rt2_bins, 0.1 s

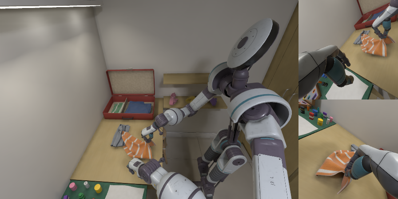R 574 -30 108, 1 -1 -100, 100 0 1, 0, tips 19 47 154, 27 60 154, 5 62 155. L 597 297 205, 7 -5 -100, -81 57 -9, 38, tips 22 -29 153, 30 -87 155, 6 -87 154. Base. Camera 441 740 1056, 10 -82 -56, -99 -9 -6

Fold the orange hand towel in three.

0 124 120 124 128 128 128 255 128 128 128 128 128 128 128 128 128 128 128 128 128 128 128 174 128 128 128 128 128 128 128 128 128 128 128 128
